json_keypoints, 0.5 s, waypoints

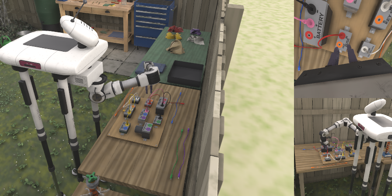R 462 439 932, 12 -19 -97, -86 -51 0, 26. Base. Camera 868 -1113 1984, -21 79 -57, 96 29 4
{"arm": {"points": [447.4, 462.1, 1048.5, 481.6, 450.4, 931.8, 442.6, 427.0, 931.6]}, "base": [0.0, 0.0, 0.000]}

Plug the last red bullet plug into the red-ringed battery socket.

{"arm": {"points": [489.5, 463.0, 1116.9, 515.8, 459.4, 997.7, 473.3, 443.2, 997.5]}, "base": [0.1, -0.1, 0.000]}
